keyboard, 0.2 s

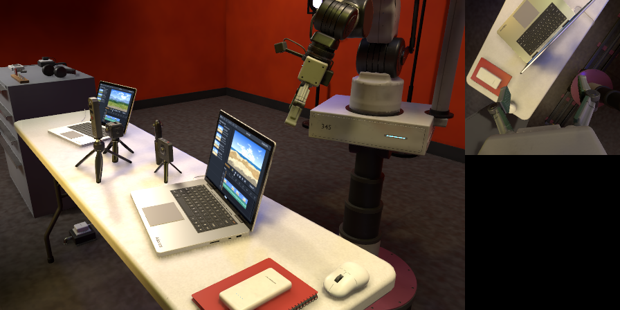R 145 265 959, -35 94 6, 20 1 98, 126. Base. Camera 555, 0 35 94, 100 0 0

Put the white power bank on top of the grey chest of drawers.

B 7 15 4.4
